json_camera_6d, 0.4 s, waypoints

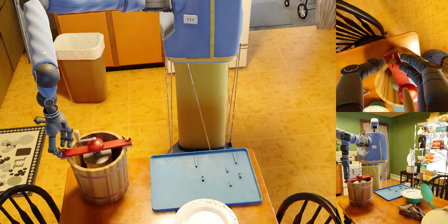R -440 151 1694, 5 78 63, 26 -62 74, 38, tips 0 -31 176, 15 29 178, -15 30 178. Base. Camera 1436, -5 -78 -63
{"arm": {"position": [-0.440, 0.151, 1.694], "rotation": [-0.965, -0.121, 0.234, 0.258, -0.616, 0.744], "gripper": 0.038, "thumb": [0.000, -0.031, 0.176], "index": [0.015, 0.029, 0.178], "middle": [-0.015, 0.030, 0.178]}, "base": [0.000, 0.000, 0.000]}

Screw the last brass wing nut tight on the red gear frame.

{"arm": {"position": [-0.447, 0.138, 1.704], "rotation": [-0.965, -0.121, 0.234, 0.258, -0.617, 0.743], "gripper": 0.038, "thumb": [0.000, -0.031, 0.176], "index": [0.015, 0.029, 0.178], "middle": [-0.015, 0.030, 0.178]}, "base": [0.000, 0.000, 0.000]}
